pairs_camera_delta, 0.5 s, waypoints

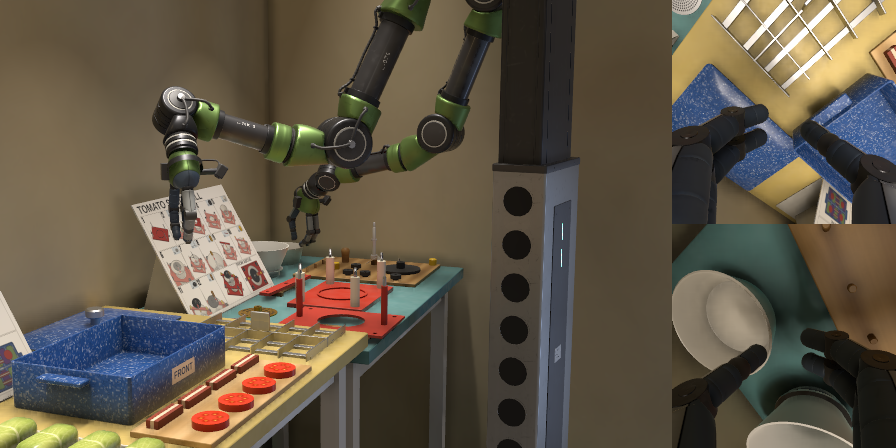R -105 42 2579, -18 92 34, 67 37 -64, 28, tips 0 -23 146, 12 22 146, -12 22 146. L -283 17 1672, 0 99 16, 36 15 -92, 27, tips 0 23 145, 12 -21 147, -12 -21 147. Base. Camera 536, 0 -99 -16

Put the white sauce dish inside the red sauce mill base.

R: position x=-9 y=+2 z=+14 rotation rx=+0.4 ry=-0.8 rz=+0.3 grip=-1 thumb thumb_x=+0 thumb_y=+1 thumb_z=+0 index index_x=+0 index_y=+0 index_z=+0 middle middle_x=+0 middle_y=+0 middle_z=+0 | L: position x=+0 y=+0 z=+0 rotation rx=-0.2 ry=+0.1 rz=-0.4 grip=-1 thumb thumb_x=+0 thumb_y=+0 thumb_z=+1 index index_x=+0 index_y=+0 index_z=+0 middle middle_x=+0 middle_y=+0 middle_z=+0 | base forward=+0 left=+0 turn_left=-0.1
